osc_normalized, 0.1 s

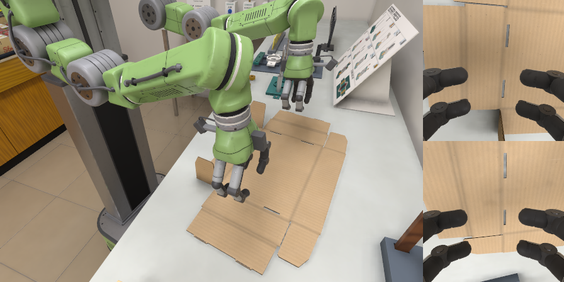R 584 -169 944, 16 9 -98, 3 99 10, 47, tips 19 -32 131, 18 31 130, -18 32 130, -18 -32 131. L 587 170 943, 15 -10 -98, 1 -99 10, 48, tips 18 32 130, 18 -32 131, -18 -31 131, -18 31 130. Base. Camera 715 -486 1319, -43 66 -62, 85 53 -3

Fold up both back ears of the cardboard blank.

[0.134, -0.042, -0.040, -0.005, -0.065, -0.027, 0.25, 0.000, 0.000, 0.000, 0.000, 0.000, 0.000, 0.000, 0.000, 0.000, 0.000, 0.000, 0.000, 0.138, 0.045, -0.045, -0.009, -0.063, 0.042, 0.24, 0.000, 0.000, 0.000, 0.000, 0.000, 0.000, 0.000, 0.000, 0.000, 0.000, 0.000, 0.000, 0.000, 0.000, 0.000]
